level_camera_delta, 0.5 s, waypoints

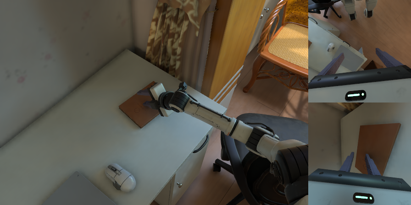R -47 979 748, -52 65 56, 44 76 -47, 45. L -52 585 46, 0 100 0, 10 0 -100, 128. Camera 1777, 0 80 59, 100 0 0

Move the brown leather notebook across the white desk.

R513500465502498502502 L500500501500500500500
